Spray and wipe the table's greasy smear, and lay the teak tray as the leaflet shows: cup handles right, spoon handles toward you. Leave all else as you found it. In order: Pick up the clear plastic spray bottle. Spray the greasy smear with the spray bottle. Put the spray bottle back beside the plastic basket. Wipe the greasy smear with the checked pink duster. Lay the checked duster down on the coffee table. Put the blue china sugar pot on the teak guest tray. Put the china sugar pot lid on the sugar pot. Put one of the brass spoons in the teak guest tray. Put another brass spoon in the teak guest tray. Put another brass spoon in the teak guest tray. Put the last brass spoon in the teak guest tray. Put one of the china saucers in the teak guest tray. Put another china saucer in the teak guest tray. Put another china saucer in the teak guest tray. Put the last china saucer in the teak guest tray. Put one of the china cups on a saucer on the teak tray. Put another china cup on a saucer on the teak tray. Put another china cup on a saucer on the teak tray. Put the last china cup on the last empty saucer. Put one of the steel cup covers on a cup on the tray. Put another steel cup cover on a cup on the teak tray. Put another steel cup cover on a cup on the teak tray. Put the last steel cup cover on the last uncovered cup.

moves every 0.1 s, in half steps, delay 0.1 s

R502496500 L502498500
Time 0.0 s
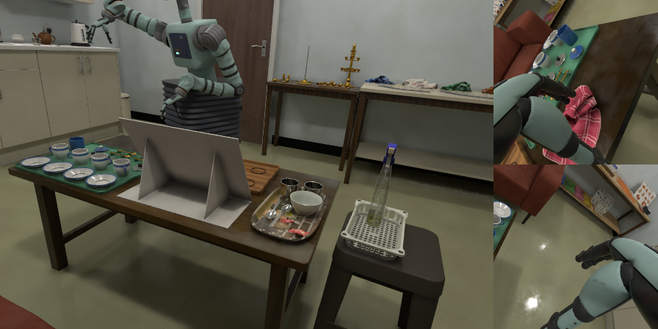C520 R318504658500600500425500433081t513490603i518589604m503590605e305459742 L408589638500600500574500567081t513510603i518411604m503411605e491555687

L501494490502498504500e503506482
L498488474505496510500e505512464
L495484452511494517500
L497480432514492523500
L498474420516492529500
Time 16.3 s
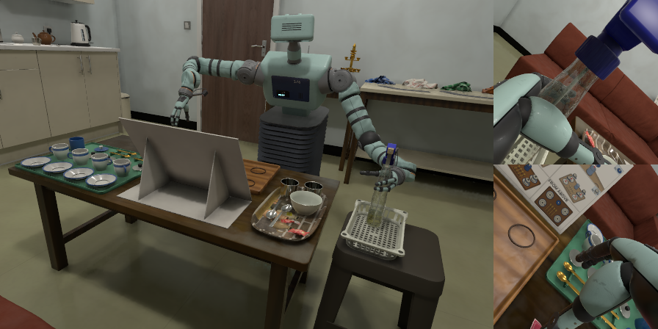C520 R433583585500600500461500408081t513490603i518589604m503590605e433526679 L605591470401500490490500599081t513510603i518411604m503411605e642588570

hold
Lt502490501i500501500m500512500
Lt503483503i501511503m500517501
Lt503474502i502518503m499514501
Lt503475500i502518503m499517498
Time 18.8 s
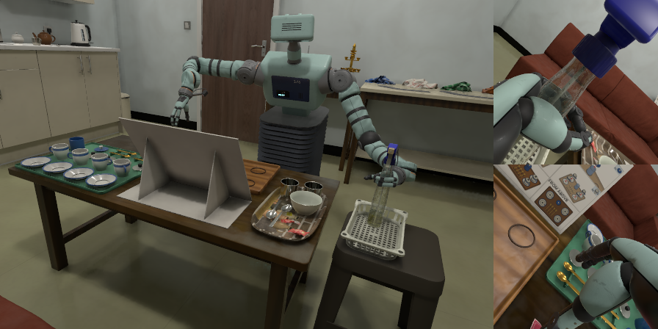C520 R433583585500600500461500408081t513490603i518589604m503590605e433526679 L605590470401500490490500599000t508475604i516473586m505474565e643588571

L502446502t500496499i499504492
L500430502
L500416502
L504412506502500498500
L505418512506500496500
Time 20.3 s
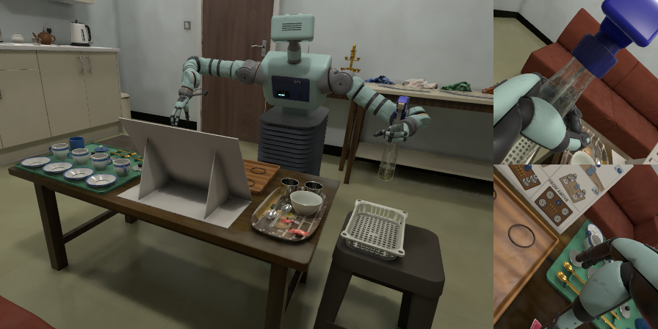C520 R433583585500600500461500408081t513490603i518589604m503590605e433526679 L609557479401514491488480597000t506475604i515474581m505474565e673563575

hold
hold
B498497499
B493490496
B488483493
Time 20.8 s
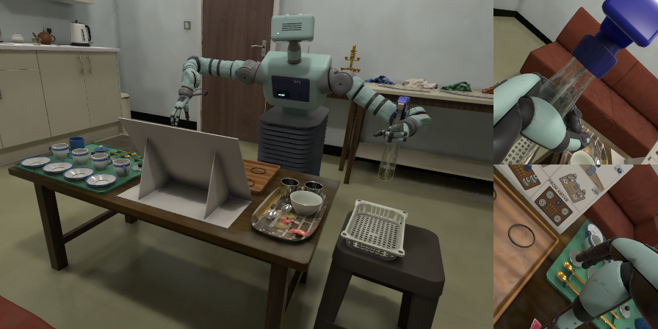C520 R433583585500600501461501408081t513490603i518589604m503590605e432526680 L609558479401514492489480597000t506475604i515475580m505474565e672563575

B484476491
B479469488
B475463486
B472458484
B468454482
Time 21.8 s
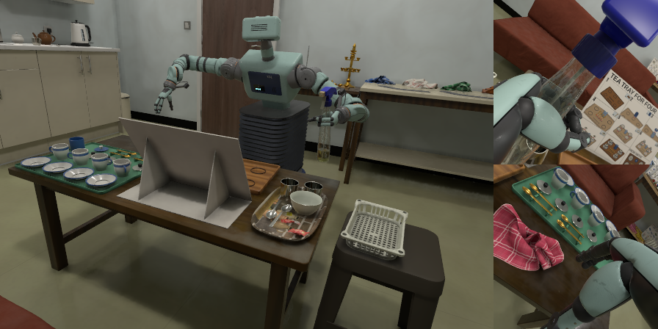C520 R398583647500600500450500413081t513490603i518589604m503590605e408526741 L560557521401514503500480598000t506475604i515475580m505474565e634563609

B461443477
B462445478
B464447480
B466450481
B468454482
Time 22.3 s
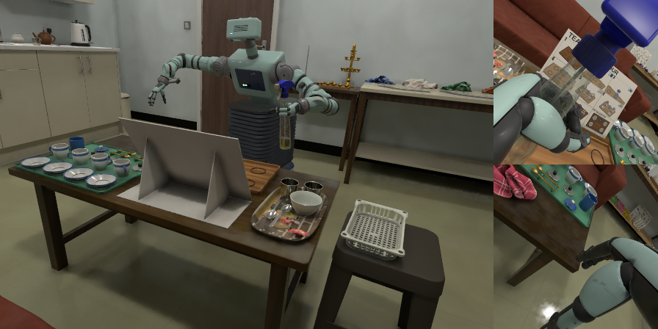C520 R377583694500600500443500418081t513490603i518589604m503590605e395526787 L528557555402514511508480598000t506475604i515475580m505474565e609563636

B472459484
B476464486
B480470488
B484477491
B488484493
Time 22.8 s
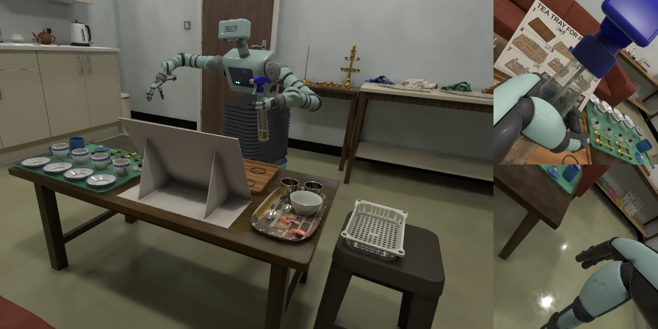C520 R364583728500600500439500421081t513490603i518589604m503590605e388526819 L507557580402514517514480597000t506475604i515475580m505474565e593563656

B493491496
hold
hold
hold
hold
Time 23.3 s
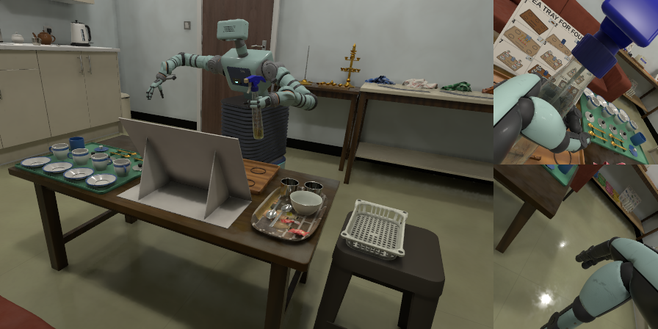C520 R362583735500600500437500422081t513490603i518589604m503590605e387526827 L503558586403514518515480597000t506475604i515475580m505474565e590563661

hold
hold
hold
R504496494496504496500t500501500i500499500m500498500 L487500511500502498500
R509494485493508489500t500505501i500495501m500495500 L472504524502502496500
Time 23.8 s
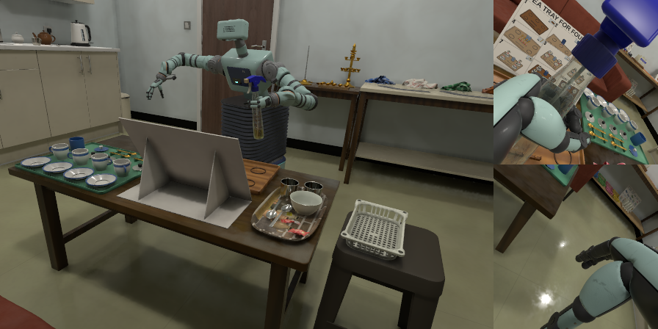C520 R362583735500600500437500422081t513490603i518589604m503590605e387526827 L503557586403514518515480597000t506475604i515475580m505474565e590563661

R514494475491514485500t500504501i500494501m500495500 L455506537504502494500
R516492469487518481500t500504501i500497501m500499500 L443510546505504492500
R519490465486520477500t500508501i500496501m500499500 L434514553507506492500
R521492463484522477500t500502500i500499500m500498500 L428514559507506492500
R521492461484522477500t500504501i500498500 L426514559507506490500e476488474
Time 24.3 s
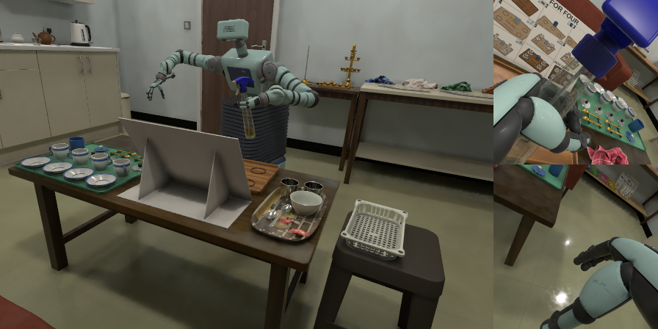C520 R366582727515598490427504431076t513496605i518583606m503586605e384522820 L490561596404518522517475595000t506475604i515475580m505474565e591558658

R521494459484520475500t500497499i500501499 L426514559507506490500e464510475
R523494458484520475500t500498500 L426516559507504490500
R523494458484522475500 L426516559507504490500
R523492460484522477500i500501500 L428514559507506490500
R523492460484522477500 L428514559507506490500
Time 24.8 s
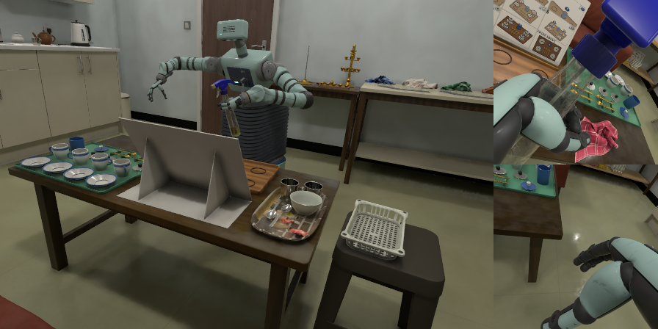C520 R372581714533590471416513447075t513496605i518582605m503583605e381534815 L469567612407524528519468593000t506475604i515475580m505474565e581561653

R521494459484522477500 L426514559507506490500
R521494459484522475500 L426514559507506490500
R523494460484520475500 L426516557507506490500
R523494458484520477500 L426514557507506490500
R523496458484522477500 L428516559507506490500
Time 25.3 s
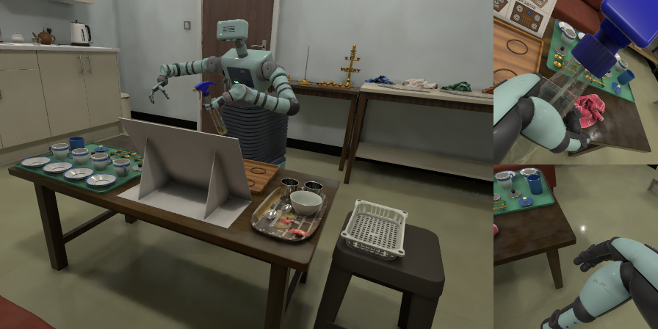C520 R379579701544575450412527462075t513496605i518583605m503583605e380545807 L448572628411530535521460589000t506475604i515475580m505474565e563570649

R523494460484522477500 L428516559507506490500
R525494460484522477500 L428514557507504490500
R525496458484522475500 L426514557507504490500
R525494458484522475500 L426516557505506490500
R525494458484522477500 L428516557507506492500
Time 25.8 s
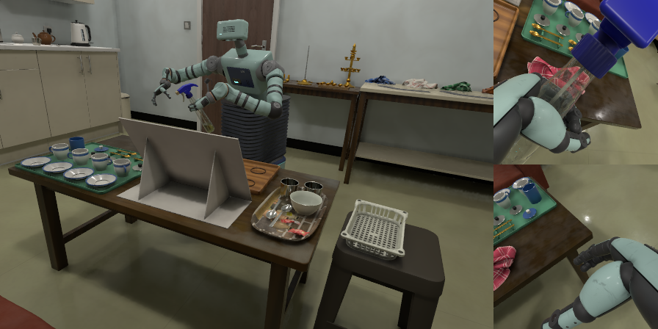C520 R385578689546555431413542475075t513496605i518583605m503583605e381557798 L427578644416535541522453585000t506475604i515475580m505474565e540576650

R523498458484522477500 L428516557507504492500
R523500458484522477500 L428516557507504490500
R523504458484522477500 L436522552507506490500
R521506457484522477500 L447530542507504490500
R519506459485520479500e543558457 L464540529505504492500
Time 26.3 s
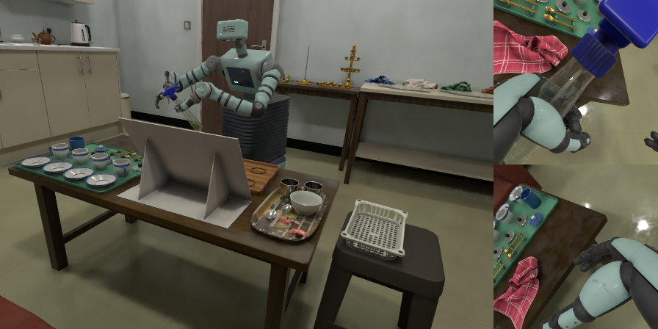C520 R390578676540533415420559485075t513496605i518583605m503583605e386570788 L407584660421539548522446581000t506475604i515475580m505474565e519577656

R517506465489516481500e551560458 L479548517504504494500
R514504475491512487500e544548467 L492540505504502494500
R509502485495510492500e532534476 L500528502
Re517518485 L504512500
hold
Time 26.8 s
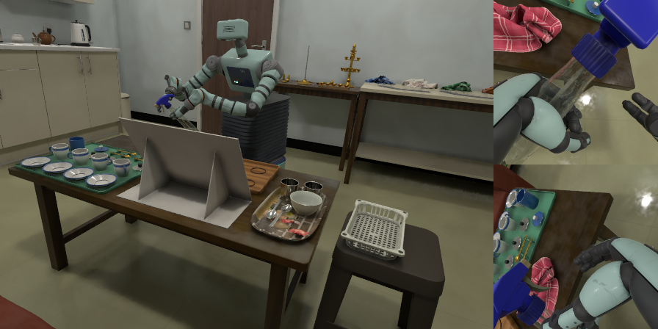C520 R393580667532519407429569490075t513496605i518583605m503583605e397583779 L401596665425541552521441578000t506475604i515475580m505474565e513578661

hold
R502496500 L502496500
R502498496
R507500480e518512475 L498498502502500498500
R515502463e535524454 L494498504502498496500
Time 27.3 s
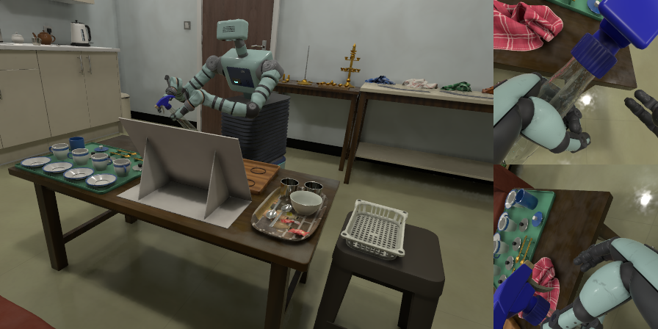C520 R394580666532519407429570490075t513496605i518583605m503583605e397584778 L401596665425541551521441578000t506475604i515475580m505474565e513579661

R520506451e548528441 L492496503502498496500
R520506447e544520441 L494498504502498496500
R517504455 L496496504502498496500
R514502469 L496496502
R507500484 L498496502500498498500
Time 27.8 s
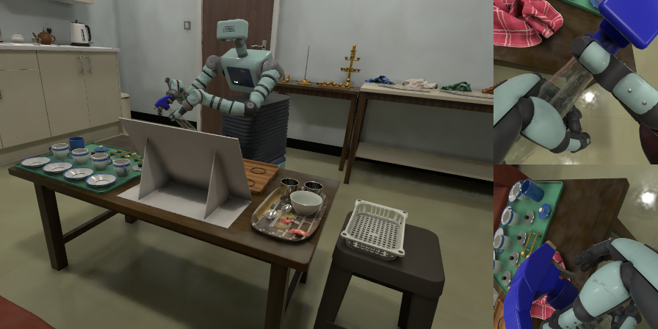C520 R398583654532519407429570490075t513496605i518583605m503583605e407588764 L399597665425542551518439577000t506475604i515475580m505474565e510577662

R504496496498500500500
hold
hold
Rt500502500i500496500m500497500 L502496500
Rt500507500i500491500m500492500
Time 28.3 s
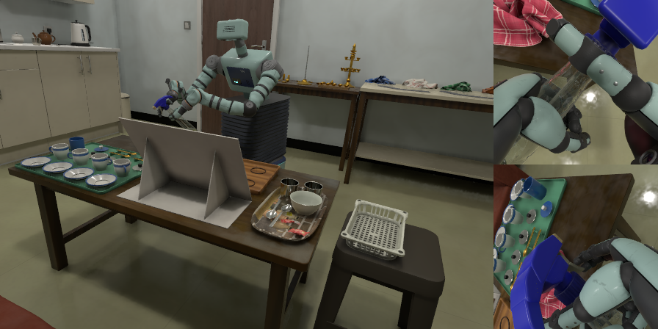C520 R398583652532518407429570489075t513496605i518583605m503583605e408588763 L399597665425543551517439577000t506475604i515475580m505474565e509577662

Rt500510500i500488500m500488500
Rt500510499i500488500m500488500
Rt500509499i500488500m500501500
Rt500510500i500502500
Ri499500500m500501500
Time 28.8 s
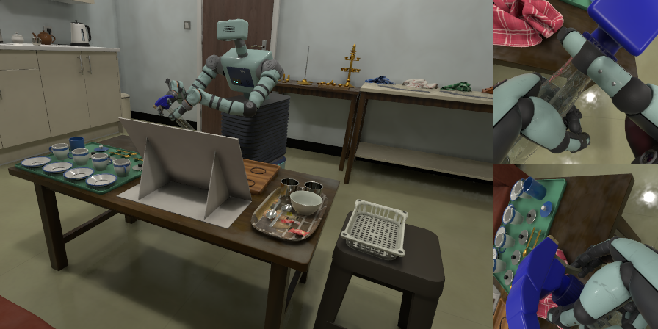C520 R398583652532518407429570489050t513508604i518570605m503572605e408588763 L399597665425543550517439577000t505475604i515475580m505474565e509577662

Rt500509499i499491499m500492499
Rt501518496i499480497m500487498 Li500502496
Rt502527493i499475495m500486498
Ri500480496m501491499
Rt501529491i500480495m501491499
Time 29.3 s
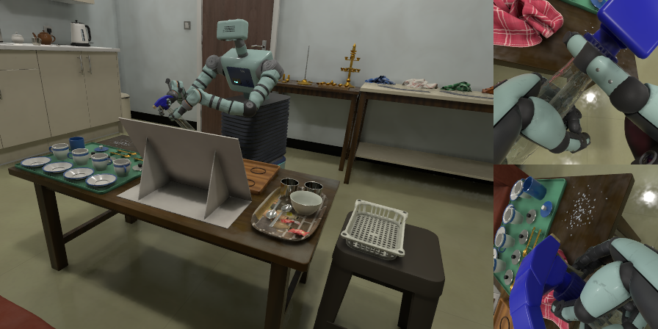C520 R399583652532518407429570489036t514516604i517563605m503566604e408588763 L399597665425543551517439577000t505475604i515475579m505473565e509577662

Ri500481495m501490499
Rt501528491i499480495
Rt501528490i499481495
Rt500522493i499486496m501493498
Rt500508499i500495499m500498500
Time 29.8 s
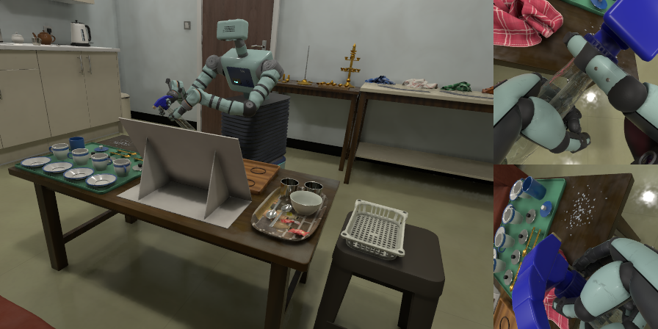C520 R399583652532519407429570490031t514518604i518560605m503564605e408588763 L399597665425543551517439577000t506475604i515475578m505473566e509577662

Rt500499500i500501500m500501500
Rt500499500i500501500m500501500
Rt500500499i500501499m500501499
Ri500499499m500500499
Rt501497500i500502500m501503499
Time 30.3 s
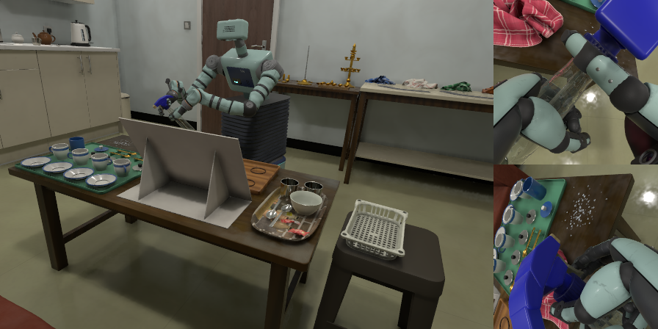C520 R398583652532518407429570489042t513513604i518566605m503568606e408588763 L399597665425543551517439577000t506475604i515475578m505473565e509577662

Rt500492500i499508500m501508499
R502496502t500491500i499508500m501508499 Li500502496
Rt499494500i498506500m501506500
Rt500498500i499502500m500502500 Li500501496
Ri500499500m500498501
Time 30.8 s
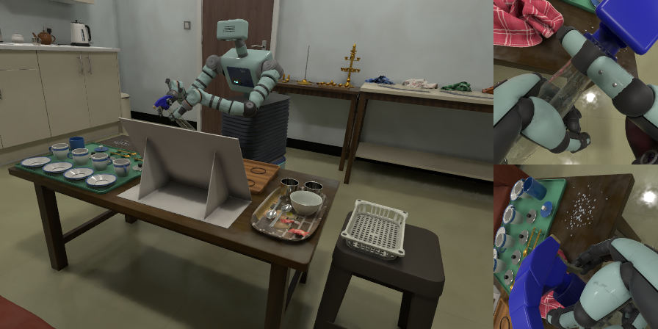C520 R398583652532518407429570489060t513504604i518575605m504578604e408588763 L399597665425543551517439577000t506475604i516475577m505473565e509577662

Rt500501500m500496500
hold
hold
Rm500498500
hold
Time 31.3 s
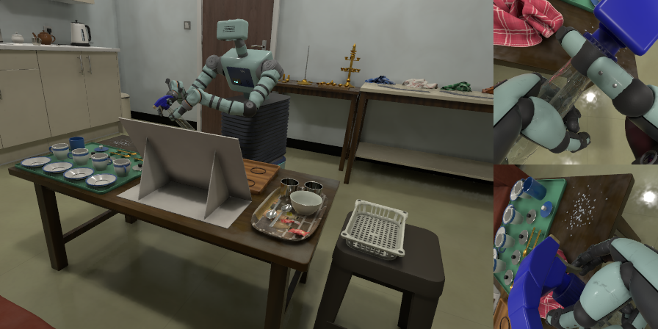C520 R398583652532518407429570489058t513505604i518574605m504575605e408588763 L399597665425543551517439577000t506475604i516475576m505473565e509577662

Rt500504500i500496500m500500501
Rt500510500i500491500
Rt500513500i500487500
Rt500503500i500498500m500498499
Rt501512499i499492500m500494499
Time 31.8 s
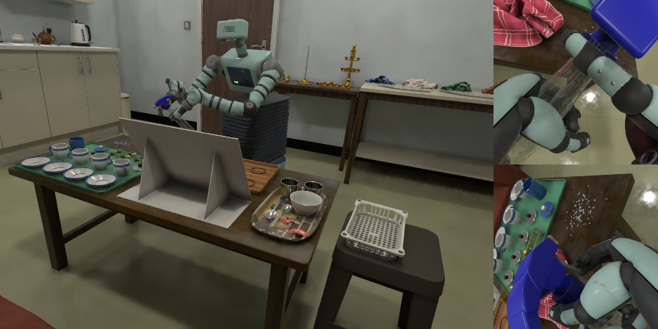C520 R398583652532518407429570489049t513511604i518570605m504575606e408588763 L399597665425543551517439577000t506475604i516475576m505473565e509577662

Rt502523496i499484498m500490499
Rt502528493i499479497m500490499
Rt502528491i499478495m501489498
Rt501528490i499479494m501488498
Rt501525491i500480494m501487498
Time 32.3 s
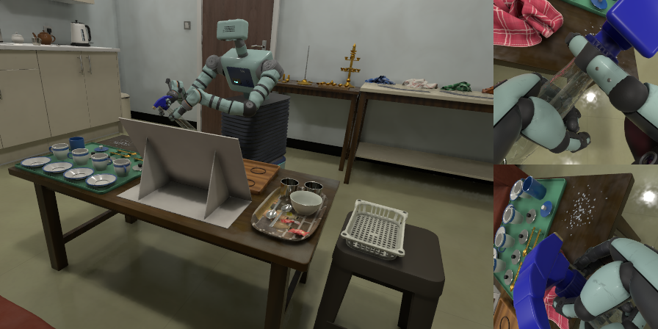C520 R399583652532518407429570489031t514521603i517562605m503567604e408588763 L399597665425543551517439577000t506475604i516475576m505473565e509577662

hold
Rt501515495i500487497m500495499
Rt500505499i499497500m500501500 Li500501497
Rt500500499i499502500m500503500 Li500501496
Rt500500499i499502500m500504500
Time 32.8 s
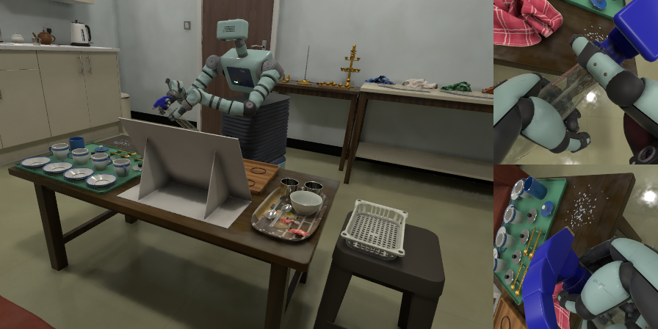C520 R399583652532518407429570489020t514526602i518558604m504559604e408588762 L399597666425543551517439577000t506475604i516475575m505474565e509577662

Rt500500499i499501500m500502500
Rt501500500i499500500m499501500 Li501500497
Rt500494501i500504500m499504500
Rt500484502i500512501m499511500
Rt500475501i500518500m499518499
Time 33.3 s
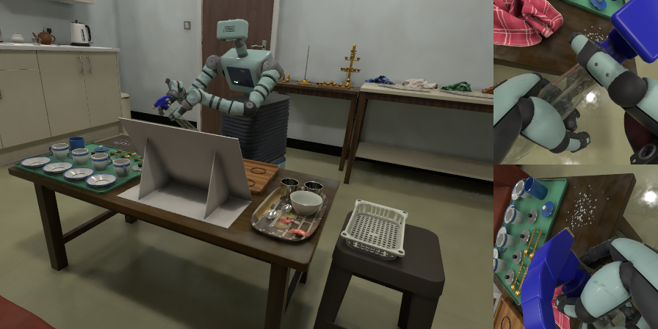C520 R398583651532518407429569489033t513521602i517564604m504568605e408588763 L399597666425543551517439577000t506475604i517474572m505474565e509577662

Rt500479501i500520499m499520498
Rm498516498
Ri500503500m500503500
Ri500497501m500493501
Ri500496501
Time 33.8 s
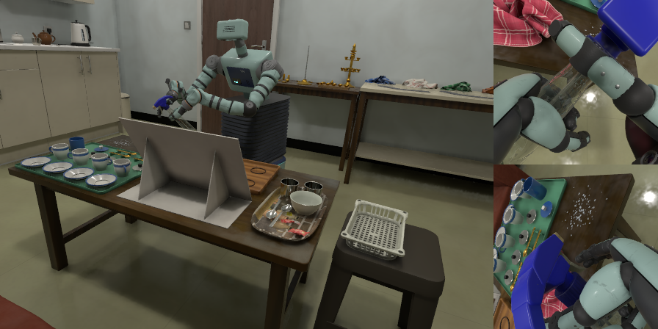C520 R398583652532518407429570489081t513496604i517587604m503592604e408588763 L399597665425543551517439577000t506474604i517474571m505473565e509577662

R502496504m500495501
R495492520e507508509
R487488539e513516521
R480486559502498502500e497512540
R475484572504494506500
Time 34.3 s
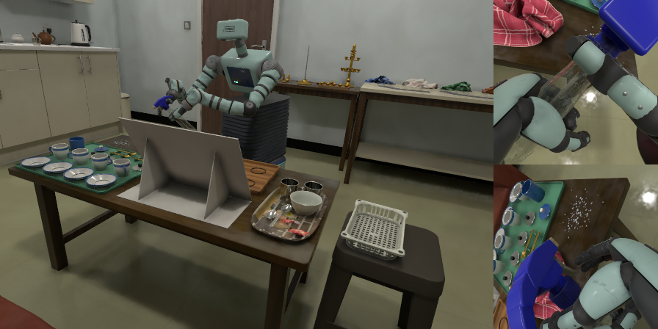C520 R397582656532518407429570489076t513496604i517584605m503583605e409590766 L399597665425543551517439577000t506474604i517474571m505473565e509577662

R475484566507490513500
R478488555511486517500
R476490550513480521500 L506494498
R476490550514478523500 L510490495
R476490550516478525500 L513486493
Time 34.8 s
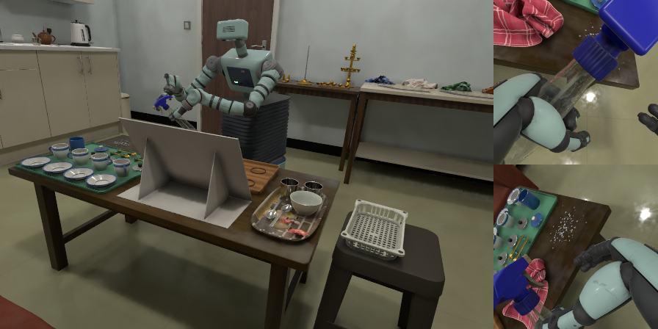C520 R390580673539530413422561486076t513495604i517583605m503583605e401587780 L399597665425543551517439577000t506474604i517474571m505473565e510577662

R476490550516476525500 L515486493
R476490550516476525500 L517484491
R476490548516478525500 L519482487
R478490549516478525500 L523478486e515490483
R478492549516476525500 L525478484e517490481
